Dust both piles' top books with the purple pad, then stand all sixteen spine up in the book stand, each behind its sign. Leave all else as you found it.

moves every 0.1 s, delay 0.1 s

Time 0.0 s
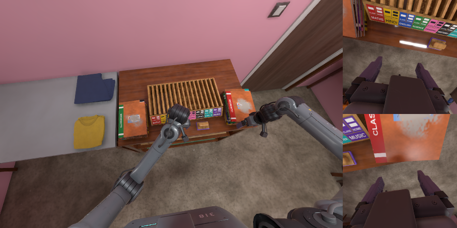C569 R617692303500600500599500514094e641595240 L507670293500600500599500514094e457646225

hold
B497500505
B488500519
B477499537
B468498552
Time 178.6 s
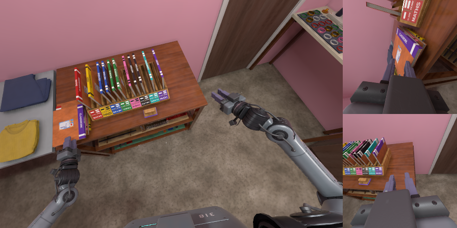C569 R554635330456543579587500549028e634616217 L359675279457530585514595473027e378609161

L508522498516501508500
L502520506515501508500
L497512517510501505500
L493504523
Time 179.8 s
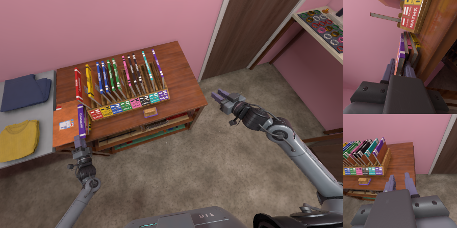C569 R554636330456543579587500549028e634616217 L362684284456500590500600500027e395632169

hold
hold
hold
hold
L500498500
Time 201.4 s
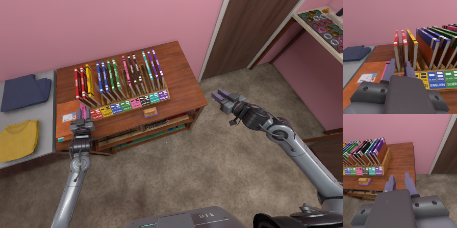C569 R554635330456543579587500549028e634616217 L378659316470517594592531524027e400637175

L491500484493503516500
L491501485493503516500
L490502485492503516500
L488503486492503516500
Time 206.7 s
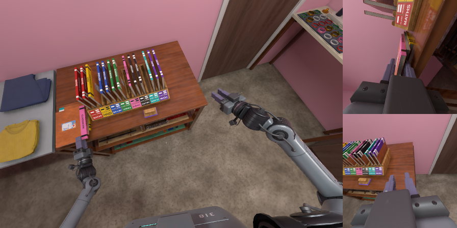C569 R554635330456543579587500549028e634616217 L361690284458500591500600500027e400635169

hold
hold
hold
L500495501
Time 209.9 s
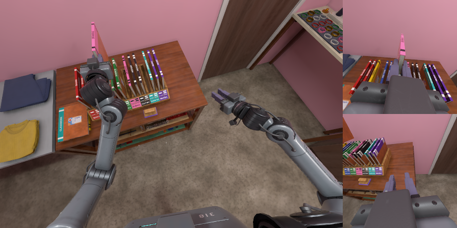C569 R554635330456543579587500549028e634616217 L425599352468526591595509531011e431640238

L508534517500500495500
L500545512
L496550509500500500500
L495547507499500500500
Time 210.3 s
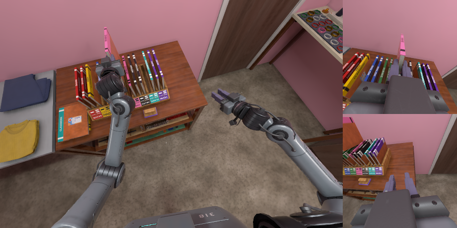C569 R554635330456543579587500549028e634616217 L430610360471529591595500531011e439642237

L496538506
L497524504
L498510501
hold
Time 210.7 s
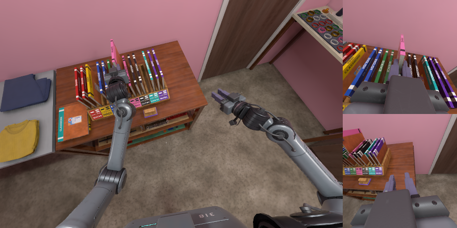C569 R554635330456543579587500549028e634616217 L429628364471530591595500531011e439644232

L499499500
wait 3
L500498501
hold
hold
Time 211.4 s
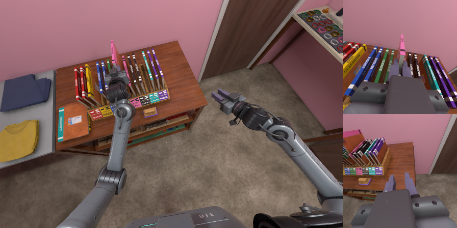C569 R554635330456543579587500549028e634616217 L428630364471531591595500531011e439644232

hold
L500507499502499501500
L501516496504499501500
L504523487509500503500
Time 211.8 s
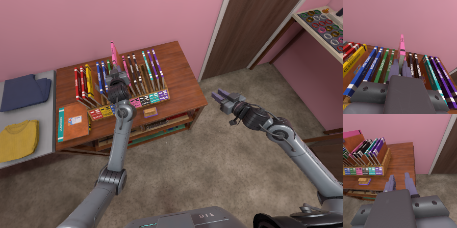C569 R554635330456543579587500549028e634616217 L428631364470530591595500531011e440645231

L506525479513500505500
L508528475515500505500
L508527476514500504500
L508519477509500503500
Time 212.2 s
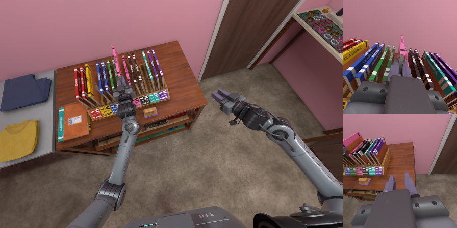C569 R554635330456543578587500549028e634616217 L431642356469512594595500532011e439649217

L507510479
L503512490
L499521502498500499500
L497528508496500498500
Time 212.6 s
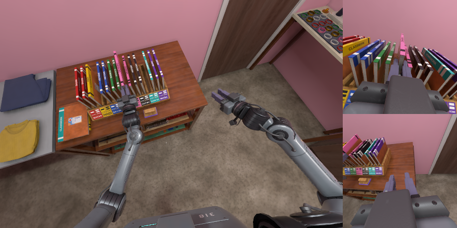C569 R554635330456543579587500549028e634616217 L433649348469503595595500531012e439651208

L497527510496500499500
L498516507498500500500
hold
hold
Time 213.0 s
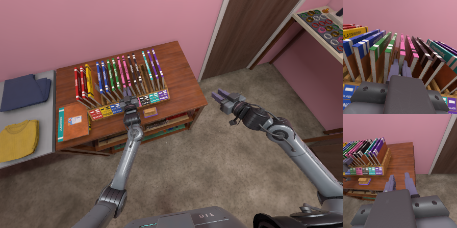C569 R554635330456543579587500549028e634616217 L432660351469511594595500531011e440651211

L499500500502500500500
hold
hold
L500500500501500501516
L500500499
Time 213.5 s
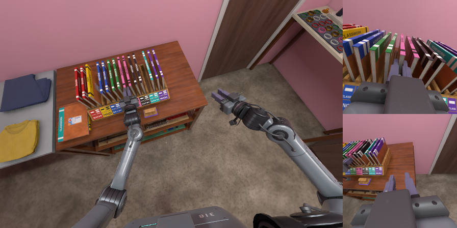C569 R554635330456543579587500549028e634616217 L432660351469510595595500531011e440651211

hold
L500500498
L500500497
L501500496500500500500
L502499496
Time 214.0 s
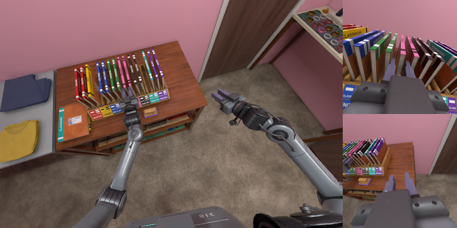C569 R554635330456543579587500549028e634616217 L432660351469509595595500531027e440651211

L502499494
L503499489
L502499483500500499500
L494498478499498494500
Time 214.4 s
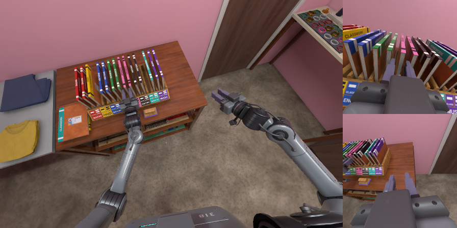C569 R554635330456543579587500549028e634616217 L433660347469510595595500531027e440651207

L483499475497496488500
L473500477496495485500
L467501481496495483500
L465500483496495483500
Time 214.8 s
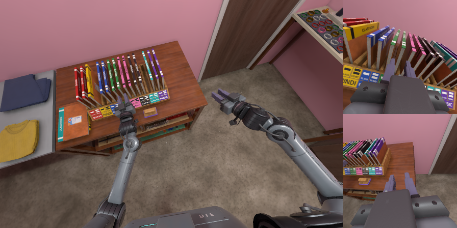C569 R554635330456543579587500549028e634616217 L427659337466518592592487536027e440652198

L466500483496495483500e488498487
L465503483496495482500
L462505483498495482500
L460507484499495482500
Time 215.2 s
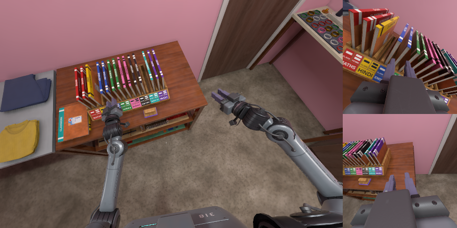C569 R554635330456543579587500549028e634616217 L411660330466533588583465544027e435652192

L459509485500496482500
L457510485502496481500
L456512486503496481500
L455514487504496482500
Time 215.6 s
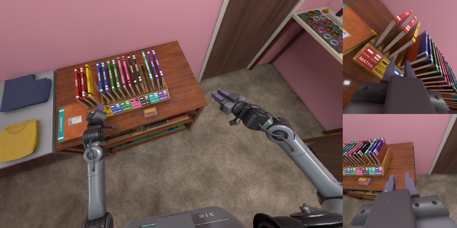C569 R554635330456543579587500549028e634616217 L393664323471541586566444549027e430651187

L454516488505496482500
L453517489505496482500
L452518489506496483500
L451518489507495483500
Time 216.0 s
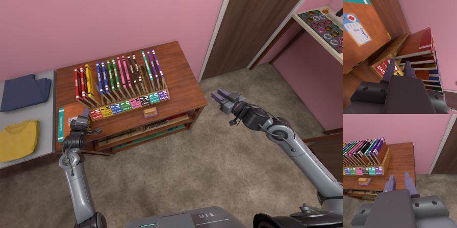C569 R554635330456543579587500549028e634616217 L372671317477542588545425548027e423649188

L452519489507495483500
L453518490506496483500
L455518491506496483500
L466516496505496483500
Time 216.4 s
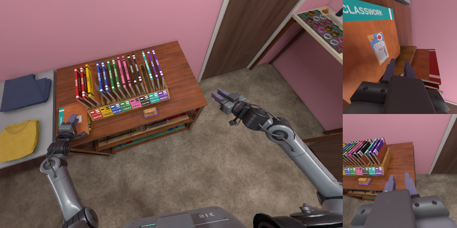C569 R554635330456543579587500549028e634616217 L351679312482538590520411542027e413647193

L479515500504497483500
L491514502502498488500
L498512502500499494500
L500507501
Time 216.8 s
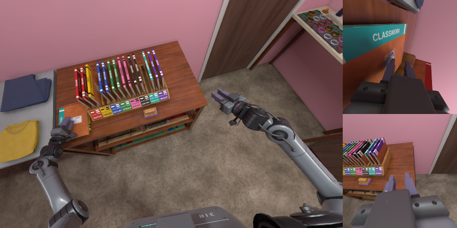C569 R554635330456543579587500549028e634616217 L340685311486536592498407536027e406643200

hold
hold
L502503493
L505503484
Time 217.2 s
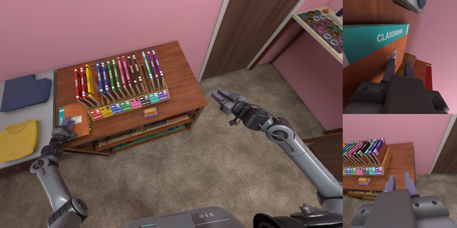C569 R554636330456543579587500549028e634616217 L340686312487536592495407536027e405643201

L509503473
L511503468
L510503469
L509502474
